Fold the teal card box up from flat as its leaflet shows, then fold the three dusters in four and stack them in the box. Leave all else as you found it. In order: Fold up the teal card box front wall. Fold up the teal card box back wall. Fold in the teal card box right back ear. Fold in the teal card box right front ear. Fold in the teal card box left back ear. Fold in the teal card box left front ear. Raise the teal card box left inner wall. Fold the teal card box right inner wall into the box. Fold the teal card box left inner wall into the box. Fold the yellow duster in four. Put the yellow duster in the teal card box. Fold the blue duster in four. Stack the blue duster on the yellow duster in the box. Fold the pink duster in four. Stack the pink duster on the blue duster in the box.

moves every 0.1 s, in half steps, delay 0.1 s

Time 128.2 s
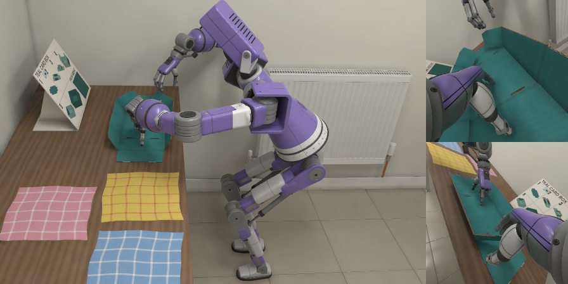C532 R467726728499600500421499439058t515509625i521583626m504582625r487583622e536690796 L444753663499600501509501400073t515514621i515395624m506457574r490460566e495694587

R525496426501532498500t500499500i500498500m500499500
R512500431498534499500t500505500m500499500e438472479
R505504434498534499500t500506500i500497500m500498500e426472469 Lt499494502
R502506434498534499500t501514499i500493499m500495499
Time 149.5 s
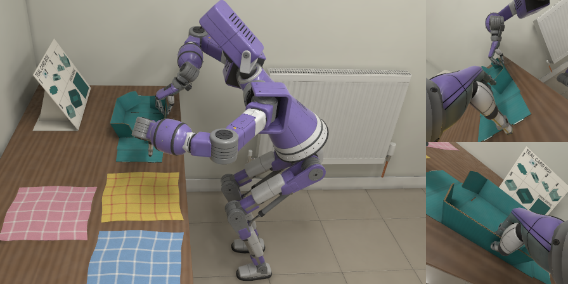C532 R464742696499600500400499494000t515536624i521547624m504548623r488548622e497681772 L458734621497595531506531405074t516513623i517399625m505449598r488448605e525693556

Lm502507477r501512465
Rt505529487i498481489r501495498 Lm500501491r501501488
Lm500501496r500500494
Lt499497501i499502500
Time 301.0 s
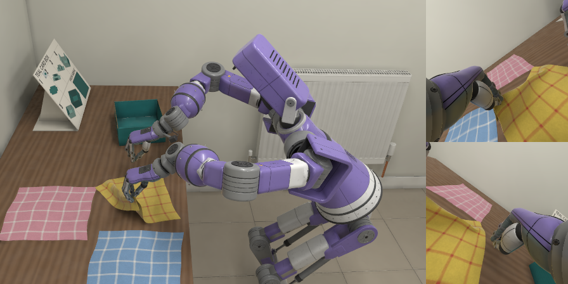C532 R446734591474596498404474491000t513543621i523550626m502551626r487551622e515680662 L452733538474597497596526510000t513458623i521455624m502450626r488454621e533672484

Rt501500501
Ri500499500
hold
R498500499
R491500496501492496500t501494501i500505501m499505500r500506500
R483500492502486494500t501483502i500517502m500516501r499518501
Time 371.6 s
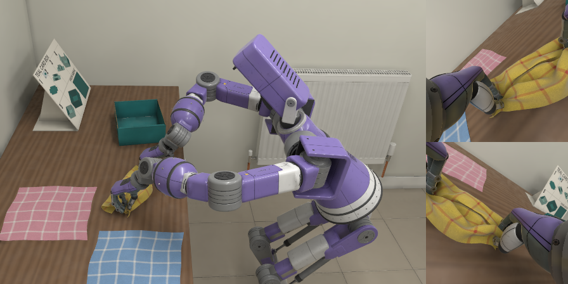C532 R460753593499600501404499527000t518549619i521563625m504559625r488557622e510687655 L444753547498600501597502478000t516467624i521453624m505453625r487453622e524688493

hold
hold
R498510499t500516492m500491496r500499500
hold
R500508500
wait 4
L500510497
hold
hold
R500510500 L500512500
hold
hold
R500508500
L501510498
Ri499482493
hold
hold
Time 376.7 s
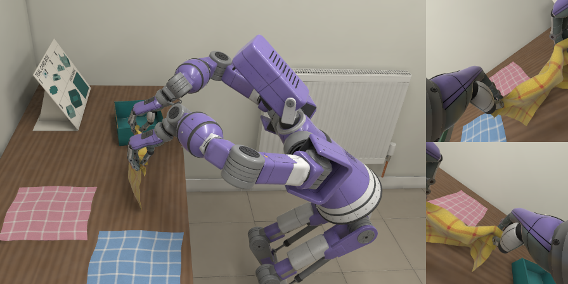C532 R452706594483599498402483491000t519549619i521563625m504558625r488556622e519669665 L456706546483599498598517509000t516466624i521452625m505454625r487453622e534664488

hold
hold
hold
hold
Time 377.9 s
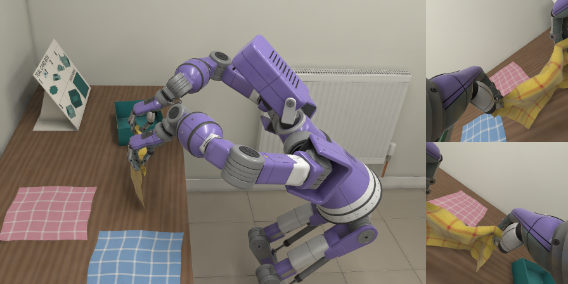C532 R452706594483599498402483491000t519549619i521563625m504558625r488556622e519669665 L456706546483599498598517509000t516466624i521452625m505454625r487453622e534664488

hold
hold
hold
hold
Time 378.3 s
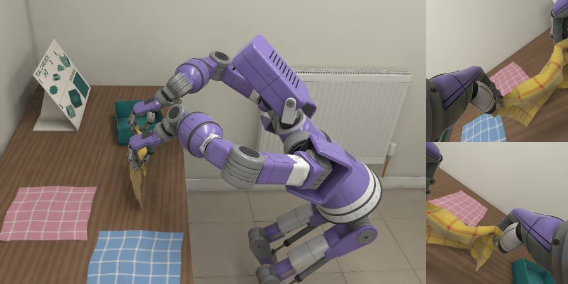C532 R452706594483599498402483491000t519549619i521563625m504558625r488556622e519669665 L456706546483599498598517509000t516466624i521452625m505454625r487453622e534664488

hold
hold
hold
hold
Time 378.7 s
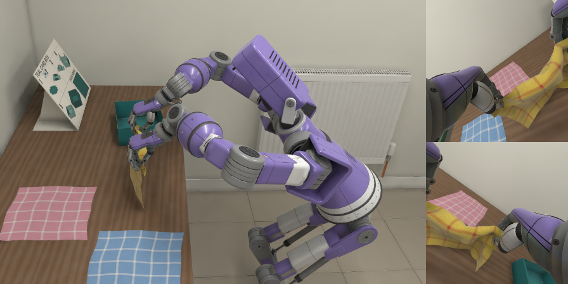C532 R452706594483599498402483491000t519549619i521563625m504558625r488556622e519669665 L456706546483599498598517509000t516466624i521452625m505454625r487453622e534664488

hold
hold
hold
hold
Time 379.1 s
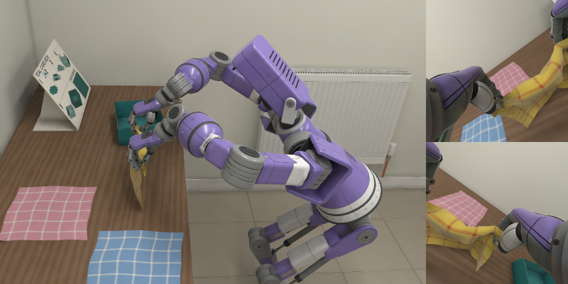C532 R452706594483599498402483491000t519549619i521563625m504558625r488556622e519669665 L456706546483599498598517509000t516466624i521452625m505454625r487453622e534664488

hold
hold
R488498499 L490494500
R477498498 L477490498
R462498497502500501500 L462486497500498503500
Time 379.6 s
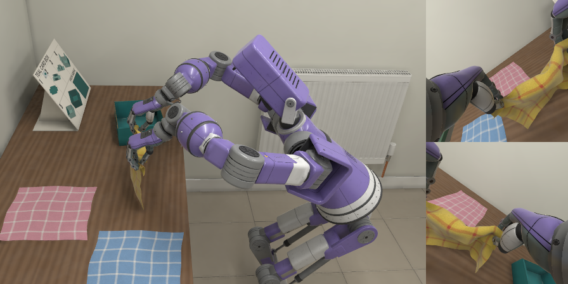C532 R450705594483599498402483491000t519549619i521563625m504558625r488556622e518670664 L454705546484599498598517509000t516466624i521452625m505454625r487453622e533664489

R454496495500500503500 L452482497
R448496496499500504500 L448482496499500504500
R448498496499500504500 L448486496499500504500
R448500496499500504500 L448492493499500504500e485504524
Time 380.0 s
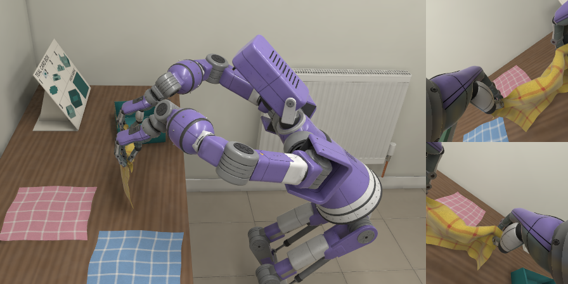C532 R441705593481598498402481491000t519549619i521563625m504558625r488556622e516670660 L445702545482598498598518510000t516466624i521452625m505454625r487453622e530664492

R446502495501500506500 L446494495501500506500e485500526
R444504495500500507500 L444498495500500507500e482510527
R441508496498500509500 L441502496498500509500e477518530
R438516496498500509500 L438506493500500510500e480516530
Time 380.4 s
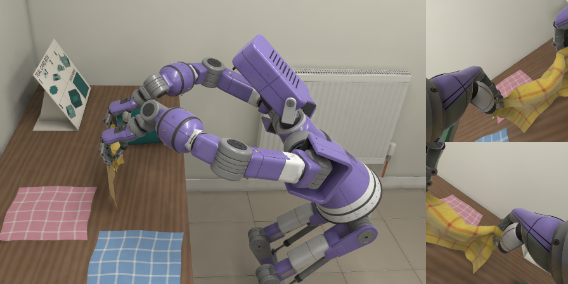C532 R427706592477597498403477491000t519549619i521563625m504558625r488556622e512673652 L432701544478597497597522509000t516466624i521452625m505454625r487453622e525666500

R439520494500500510500 L439504494500500510500e482516531
R452524494500500510500 L451506496500500510500
R464526495500500510500 L465510496498500509500
R486530499 L488514499
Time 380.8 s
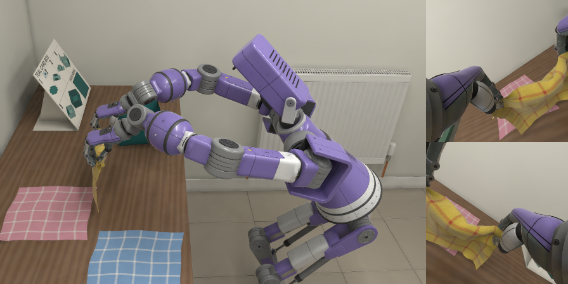C532 R416711591472596498405471491000t519549619i521563625m504558625r488556622e509677646 L421703543472596497595528509000t516466624i521452625m505454625r487453622e522670505

R507532500499500502500 L510520500
R528538503e505504526 L530530503
R539542504500500497500e510504533 L545538504501500498500
R540540503501500496500 L548540503501500496500
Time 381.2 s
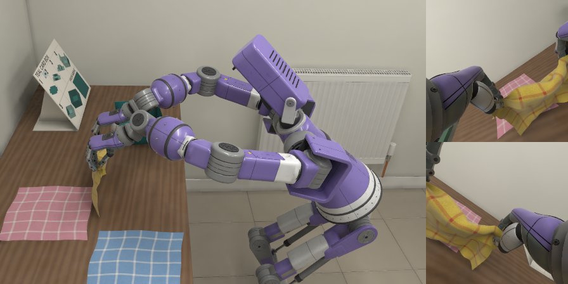C532 R421718591471596497405471491000t519549619i521563625m504558625r488556622e510679651 L426709543471596497595529509000t516466624i521452625m505454625r487453622e523671500

R539540504501500496500 L545540504499500494500
R535536504499500494500 L542540504500500493500e512500477
R532534504500500493500 L542538504
R532532504500500493500 L540536503502500494500
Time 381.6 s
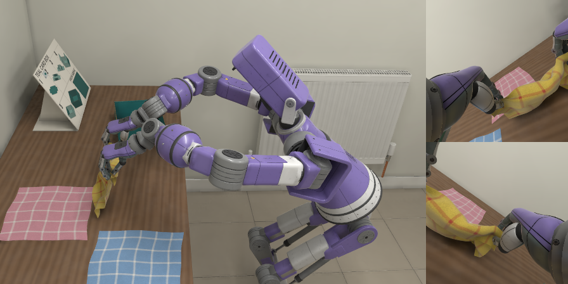C532 R428725592474597497404474491000t519549619i521563625m504558625r488556622e511681655 L434716544474597497596526509000t516466624i521452625m505454625r487453622e525672496

R532530501502500494500 L538536503500500493500
R530530503501500496500 L538538503500500493500
R530530503499500494500 L539538504500500493500
R530528503500500493500 L539536504
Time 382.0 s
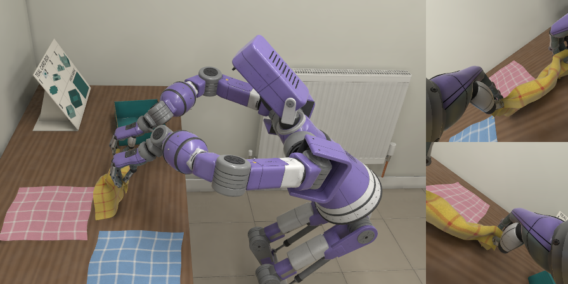C532 R435732593478598498403478491000t518549619i521563625m504558625r488556622e512684659 L444725545479598498597521509000t516466624i521452625m505454625r487453622e527674491

R530528503500500493500 L539536504499500494500
R530528503500500493500e504502511 L539538504500500493500e504508488
R532528504500500493500e504500511 L540538503500500493500e505504486
R530526503502500494500 L539536502500500493500e506506489
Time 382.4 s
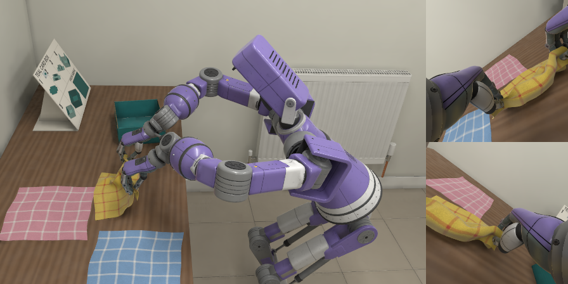C532 R442738593483599498402483491000t518549619i521563625m504558625r488556622e513685661 L452733546482598498598518509000t516466624i521452625m505454625r487453622e529676488

R530528503502500491500 L538538503502500491500e503508492
R530528503502500491500 L539538504502500491500e502510494
R530526503502500491500 L539536504502500491500
R530526503502500491500 L539538504502500491500
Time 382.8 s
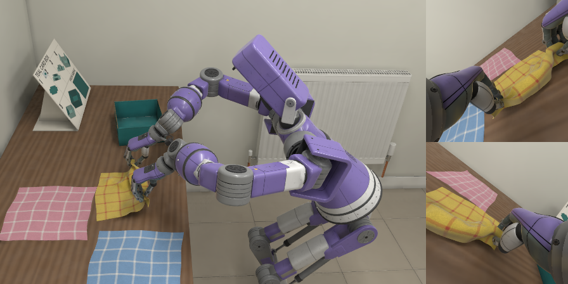C532 R448743594488599499401488491000t518549619i521563625m504558625r488556622e514686663 L460739546487599499599513509000t516466624i521452625m505454625r487453622e529678486

R533524502500500490500 L540538503500500490500
R533522502500500490500 L540534503500500490500
R535520504500500490500 L540532503500500490500
R530514503500500493500 L533526502500498493500
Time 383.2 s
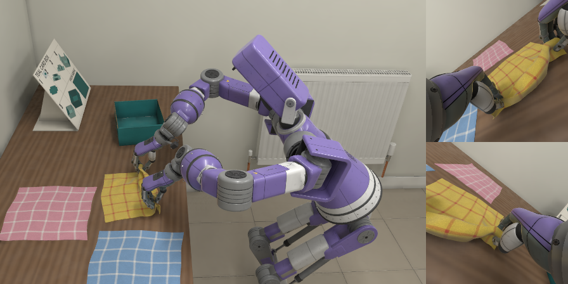C532 R456749595495600500401495491000t518549619i521563625m504558625r488556622e515688665 L470748547495600499599505510000t516466624i521452625m505454625r487453622e530681484

R523510502501500496500 L525518504500500493500
R512506501 L513508502
hold
hold
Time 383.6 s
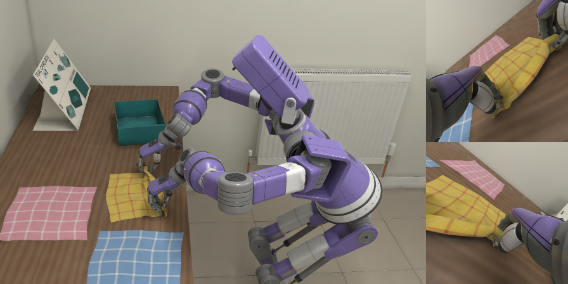C532 R459750595497600500400497491000t518549619i521563625m504558625r488556622e515689666 L473750548498600499600502510000t516466624i521452625m505454625r487453622e530682484

hold
R503494500 L502492501
R507486500e504486505 L504484501
R510476500e505482506 L506476499e502480497
R512468501e505480504 L507468500
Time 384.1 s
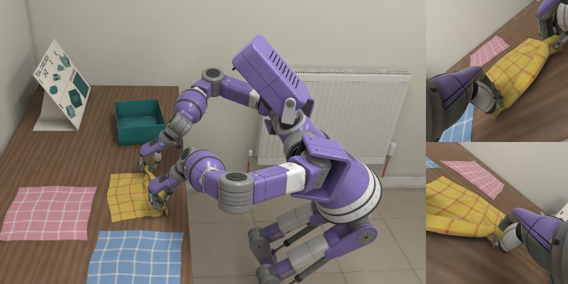C532 R460748595497600500400497491000t518549619i521563625m504558625r488556622e516688666 L474748548498600499600502510000t516466624i521452625m505454625r487453622e531682484

R512462501500500497500 L506464502502500501500
R512460501 L504462501
R510464500 L503466500
R506476502500500500500 L500474500
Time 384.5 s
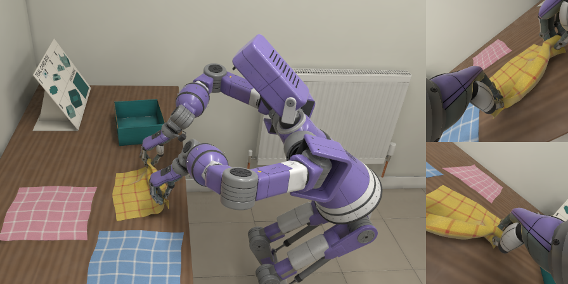C532 R462741595498600500400498490000t518549619i521563625m504558625r488556622e517684667 L475741548497600500600503509000t516466624i521452625m505454625r487453622e532677483

R497496500 L496496499
R488516499 L487516498
R481530498 L480530497498500499500
R477534498 L474534498
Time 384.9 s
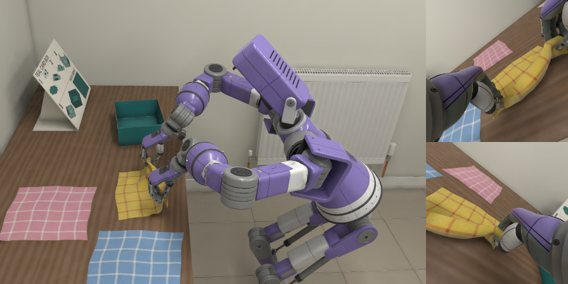C532 R461742595498600500400498490000t518549619i521563625m504558625r488556622e516684667 L472742547498600500600502510000t516466624i521452625m505454625r487453622e532678483

R477532498 L474532498
R478528496 L476530499e490512510
R477526498500500500500 L476528499
R476524499 L475524496
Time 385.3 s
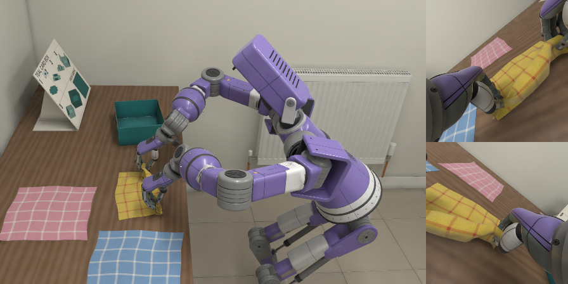C532 R456748595499600500400499490000t518549619i521563625m504558625r488556622e515688664 L467748547498600499600502510000t516466624i521452625m505454625r487453622e529681486

R480518500e492504487 L478520496
R486512499 L484514498
R493506500 L492508501
hold
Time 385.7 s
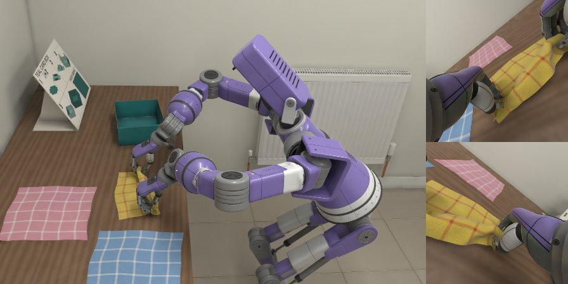C532 R453751594499600500400499490000t518549619i521563625m504558625r488556622e514689663 L464751547498600499600502509000t516466624i521452625m505454625r487453622e528683487

hold
hold
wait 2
R504498501 L506496499501500498500
R512494501 L511494498
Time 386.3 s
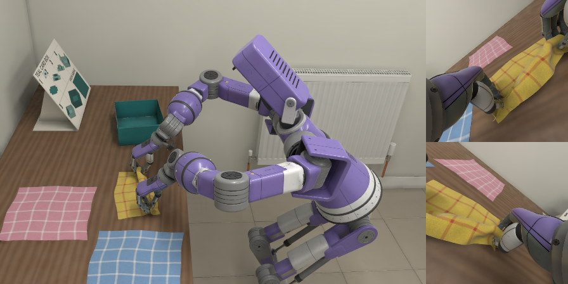C532 R453751594498600500400498490000t518549619i521563625m504558625r488556622e514689663 L464751547498600500600502509000t516466624i521452625m505454625r487453622e528683487

R519494502 L517492500
R523496502 L523494502
R526496502 L526498502
R529498502 L526500502
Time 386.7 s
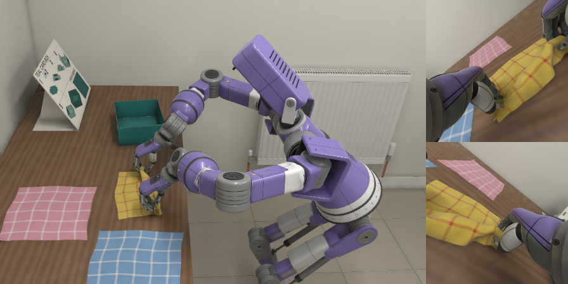C532 R456750595498600500400498490000t518549619i521563625m504558625r488556622e515688665 L467750547498600500600502509000t516466624i521452625m505454625r487453622e529683485

R529500502 L528500503e506494492
R530502503e507494510 L530500503e505492494
R528500503 L529502502e506496492
R526498502 L526502502e505498496
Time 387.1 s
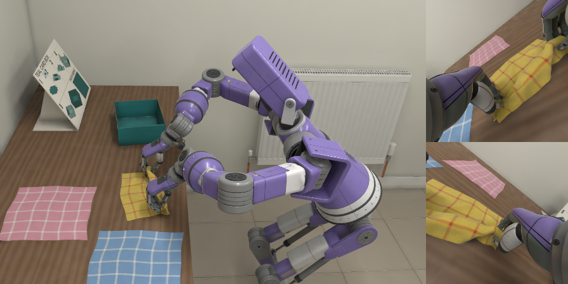C532 R462750595498600500400498490000t518549619i521563625m504558625r488556622e516688667 L473750547498600500600502510000t516466624i521452625m505454625r487453622e530682484

R528506503 L528506503
R526504502 L525504504501500498500
R523514502500500497500 L522512501
R514508501 L514506501
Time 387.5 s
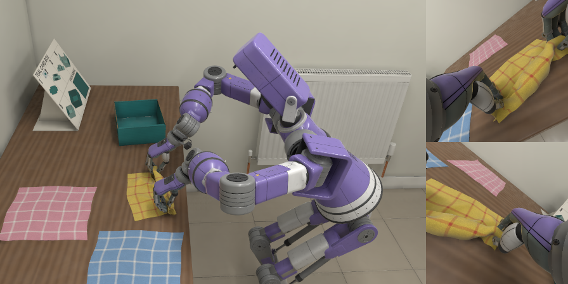C532 R469750596498600500400498490000t518549619i521563625m504558625r488556622e518687669 L479751548499600501600501510000t516466624i521452625m505454625r487453622e532682482

R507504500501500498500
hold
R500500500
hold
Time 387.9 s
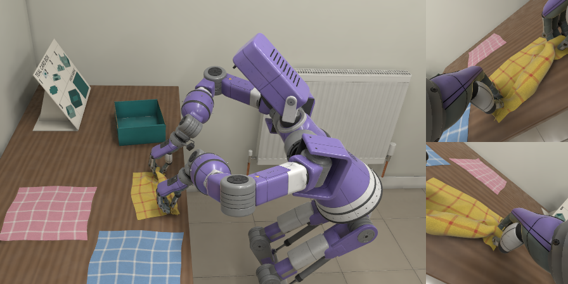C532 R470751596499600500400499490000t518549619i521563625m504558625r488556622e518688669 L481752548499600501600501509000t516466624i521452625m505454625r487453622e532683482

R500498500 L500498500
R500488500 L499488502
R499474502499500502500 L497474500499500502500
R497458500 L494458501
R496446499500500503500 L494446501498500503500
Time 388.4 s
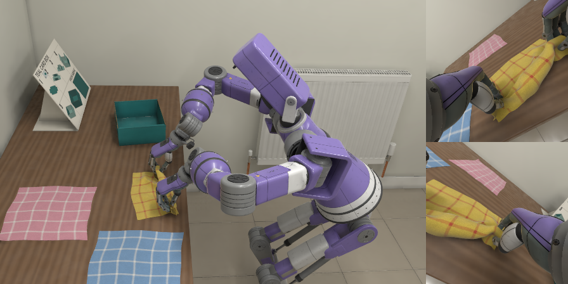C532 R470749596499600500400499490000t518549619i521563625m504558625r488556622e518687670 L480749548499600500600501510000t516466624i521452625m505454625r487453622e532681482

R494442498499500504500 L493440500
R494442501499500504500e506470502 L491440498499498504500e508464503
R493442500499500504500e506468499 L486436499e506474502
R490438500 L486434499499500504500e509468502
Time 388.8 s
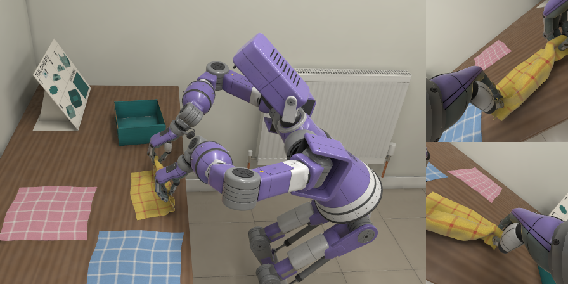C532 R469737596496600499401496490000t518549619i521563625m504558625r488556622e519682671 L479737548496600499599504510000t516466624i521452625m505454625r487453622e534675482

R487438498500500503500 L482432497e510462503
R487440498499500504500 L481434498499500504500
R482440497501500506500 L478434499499500504500
R481444498501500506500 L478438499499500504500
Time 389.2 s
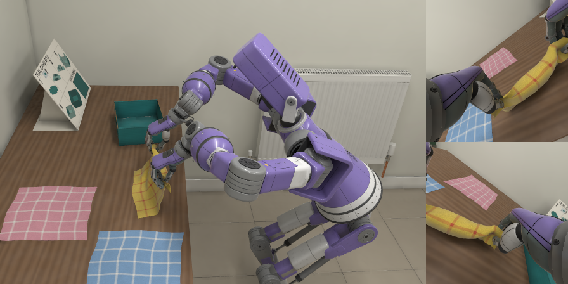C532 R466723596493600499401493491000t518549619i521563625m504558625r488556622e520675670 L474721548493600499599507510000t516466624i521452625m505454625r487453622e536667483

R480446497 L474440498499500504500
R478454499499500504500 L474446498499500504500
R476462499499500504500 L472454497499500504500e503478510
R474468498499502504500 L470460497501500506500
